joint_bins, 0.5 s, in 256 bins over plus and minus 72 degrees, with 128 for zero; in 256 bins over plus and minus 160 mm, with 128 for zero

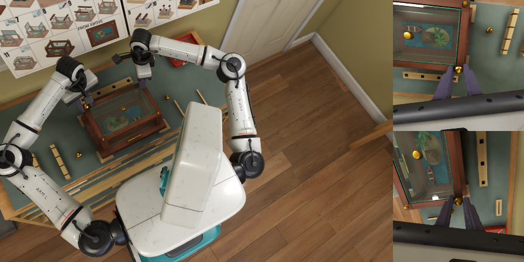R joints 105 19 -100 74 -75 90 -24, 534 -97 170, 0 0 -100, 98 -22 0, 26. L joints 96 27 -85 82 -86 99 -107, 518 133 170, 0 0 -100, -30 95 0, 26. Torso joints 384. Base. Camera -20 146 1237, 24 -30 -92, -45 -87 17

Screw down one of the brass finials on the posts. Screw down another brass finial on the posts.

124 129 136 128 122 132 34 51 129 128 126 128 129 127 224 51 128 128 128 128
